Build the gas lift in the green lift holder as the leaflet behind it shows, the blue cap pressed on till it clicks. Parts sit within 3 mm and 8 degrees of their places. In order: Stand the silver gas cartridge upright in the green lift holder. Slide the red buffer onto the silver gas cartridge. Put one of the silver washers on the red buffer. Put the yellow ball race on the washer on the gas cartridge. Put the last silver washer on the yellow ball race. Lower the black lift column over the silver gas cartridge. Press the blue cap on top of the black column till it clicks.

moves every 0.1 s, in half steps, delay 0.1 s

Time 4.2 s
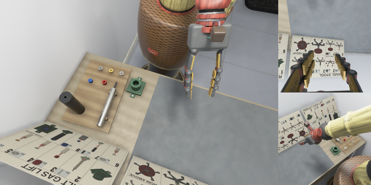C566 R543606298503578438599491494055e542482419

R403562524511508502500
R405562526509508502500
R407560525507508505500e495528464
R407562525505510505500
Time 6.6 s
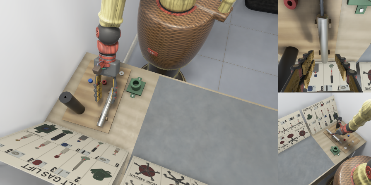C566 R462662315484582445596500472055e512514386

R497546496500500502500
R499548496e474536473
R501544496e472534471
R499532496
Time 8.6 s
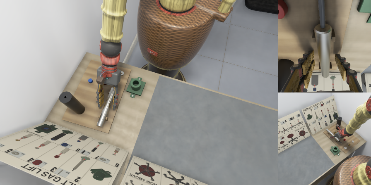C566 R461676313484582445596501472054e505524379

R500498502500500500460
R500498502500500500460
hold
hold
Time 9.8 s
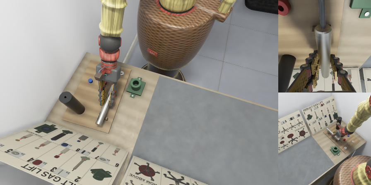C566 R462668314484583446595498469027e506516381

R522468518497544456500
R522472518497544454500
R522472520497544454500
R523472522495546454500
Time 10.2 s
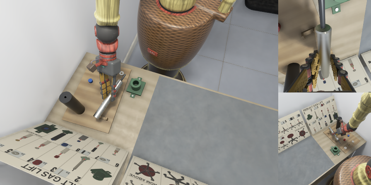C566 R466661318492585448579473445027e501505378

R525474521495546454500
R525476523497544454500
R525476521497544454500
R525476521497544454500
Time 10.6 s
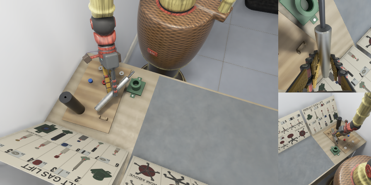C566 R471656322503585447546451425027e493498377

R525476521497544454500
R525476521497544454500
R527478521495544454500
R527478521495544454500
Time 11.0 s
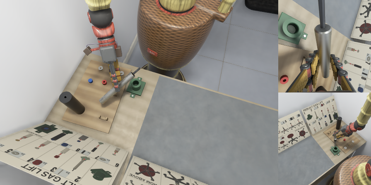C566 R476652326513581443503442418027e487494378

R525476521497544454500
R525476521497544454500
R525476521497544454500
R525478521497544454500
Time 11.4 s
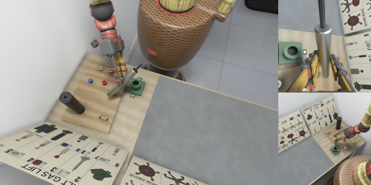C566 R481648330519574436460447426027e482494382

R525476521499544453500
R527478521499542453500
R525478521497542456500
R525478521497542456500
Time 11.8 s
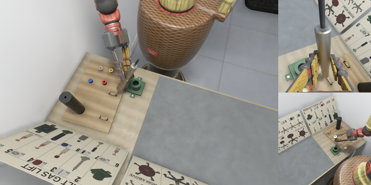C566 R486644334521567429424466445027e478494386

R527478523497542456500
R532478526497540458500e474510524
R532488526498528470500
R527498523500516482500
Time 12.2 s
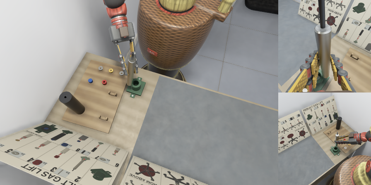C566 R491641339519559422405492471027e473496392

R517506515
R507502507
hold
hold
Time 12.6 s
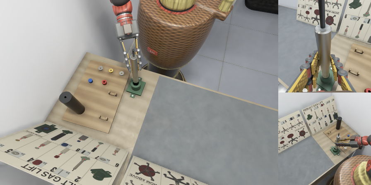C566 R494642342518558420402500478027e470498394

hold
R502496502498500500500
R502498502
R502506500498500500500
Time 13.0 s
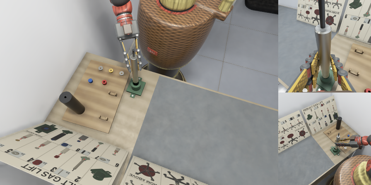C566 R494642342518558420402500478027e470498394

R502514498496500501500
R504516497
R502514502
R502512502
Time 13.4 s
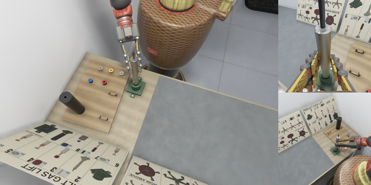C566 R494645341518556419403499478027e467503394

R502512502
R502516502
R502524502
R502530502
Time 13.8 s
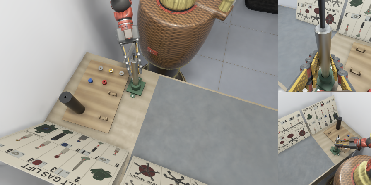C566 R494648342518556419402499478027e465506394

R502532500
R502530500
R502528502
R502522502
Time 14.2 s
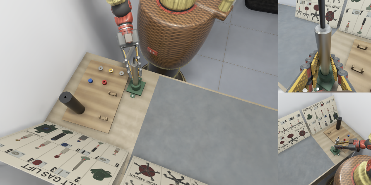C566 R494654341518556419403499478027e461513393

R502516502
R502512502
hold
R502504500
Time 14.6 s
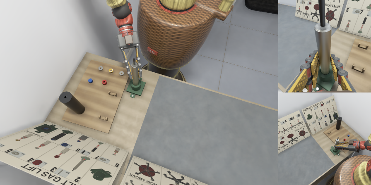C566 R494656342518555418403499478028e459517393

R502498500
R502496500
hold
hold
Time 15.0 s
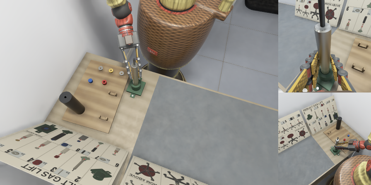C566 R494656341518556419403499478027e460515392

R502498502500500502515
hold
hold
hold
R502498502500500500500
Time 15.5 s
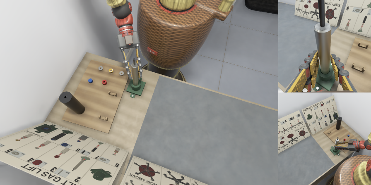C566 R494656341518557419403499478035e461515392

hold
R503496504
R500484518
R491472535
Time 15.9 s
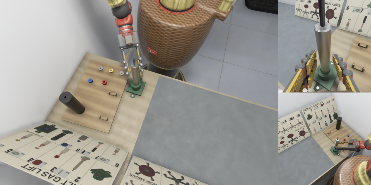C566 R494656342518557419403499478043e460515392

R468470545506504501500
R448480543515508501500
R436496527527512501500
R434512507533516501500
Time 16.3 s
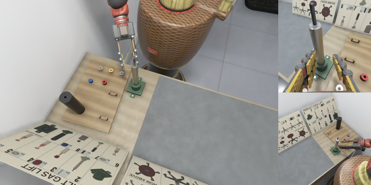C566 R487651351515562423402500481043e463507402

R437520492537518501500
R441524490537518503500
R441522492537518503500
R443524491537518503500
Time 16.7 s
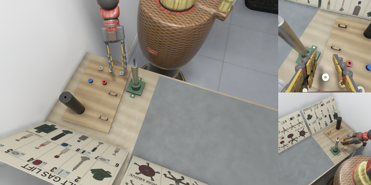C566 R474656349506579439400503494043e470498393

R441524492537518503500
R443528489537518503500
R443530489535518503500
R445534489533518501500
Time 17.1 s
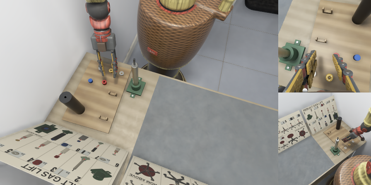C566 R462662347499592461400502507043e474495382

R458536492523512501500
R474536495513506502500
R488522500
hold
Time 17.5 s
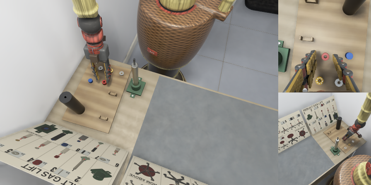C566 R454670345496597474401500514043e472499372

hold
hold
hold
hold
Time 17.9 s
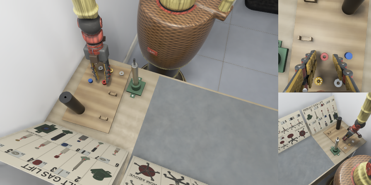C566 R453670346496597474401499514043e472500372

hold
R504498499
hold
hold
R502498502
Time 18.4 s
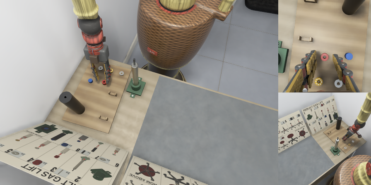C566 R454670345496597474401499514043e472500372

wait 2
R502516502500500500496
R502536502
R502540502
R502528500
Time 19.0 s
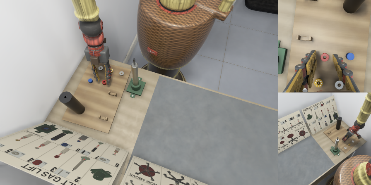C566 R454674345496597474401500514043e470504371

R502512502
hold
hold
hold
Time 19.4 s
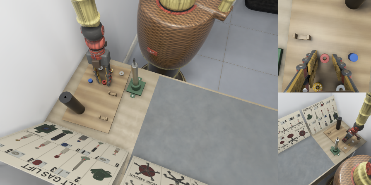C566 R454678345496597474401500514039e469508371

R502498500
hold
hold
hold
R502498502498500500462
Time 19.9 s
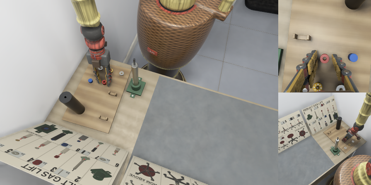C566 R454678345496597474401499514039e469508370

hold
hold
hold
hold
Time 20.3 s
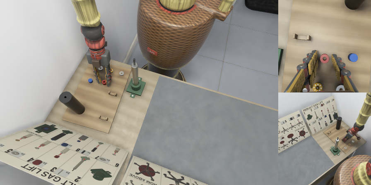C566 R453678345496596473401500514034e469508371

hold
hold
hold
R502490502
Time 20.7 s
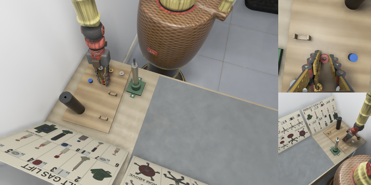C566 R454678345496596473401500514022e469508371

R502480502
R507462503502500502500
R517442505507500505500
R522436506512498510500
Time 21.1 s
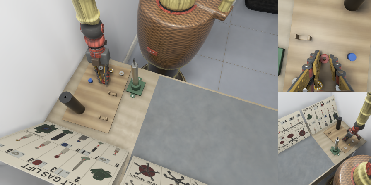C566 R454674346496596474401499514022e471504371

R522446510517498513500
R518456511519498512500
R516454509519498512500
R517430505521496514500
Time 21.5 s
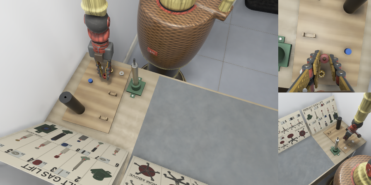C566 R458663347488598484401490512022e486494373

R521402502523494514500
R522386496520490508500
R523386491513490503500e560424522
R523390485507488496500
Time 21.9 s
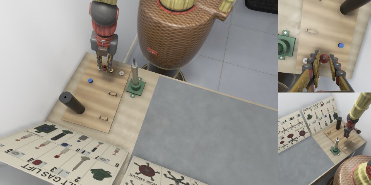C566 R461646347479598497402479506022e506482378

R531390483501486494500
R545394483494484489500
R558406482489482484500
R574430483481480479500
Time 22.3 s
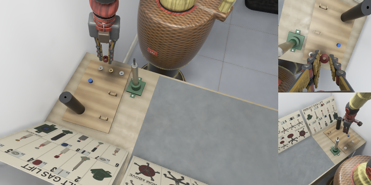C566 R468624344482598497402482497022e519468387

R584454483477478476500
R593476487475480477500
R590486490476482481500
R571494496483488487500
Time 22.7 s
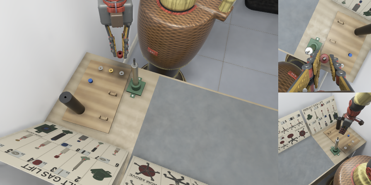C566 R485614341497598482401494484022e530462399

R543496499
R516500501497500496500
R504502499
R498502502500500498500
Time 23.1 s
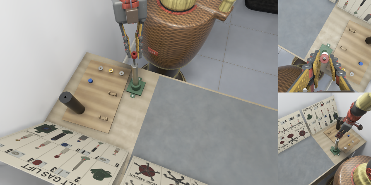C566 R495613340504597475402498480022e534462403

hold
hold
hold
R500496502
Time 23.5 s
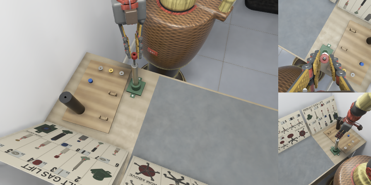C566 R495614340505597475402499480022e533463402

hold
R498498502
R498504502
R499508504
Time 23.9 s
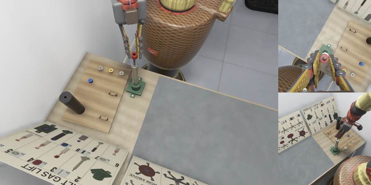C566 R495614339505597475402499480022e533463402

R501510504
R501508504
R500506502
R500506502
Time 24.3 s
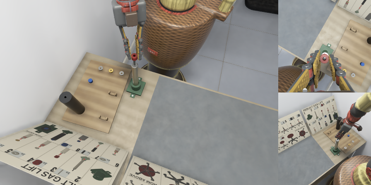C566 R495616340505597475402499480022e532463401

R500508502
R501512504
R500520502
R500528502
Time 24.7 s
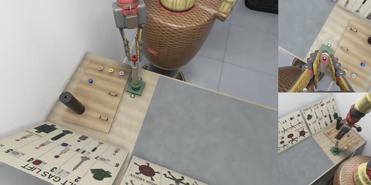C566 R495618340505597475402499480022e530464399

R501534504
R499532504
R501522504
R500510502
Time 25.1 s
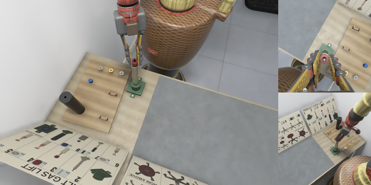C566 R495625340505597475402500480022e526467395

hold
hold
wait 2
R499498504
hold
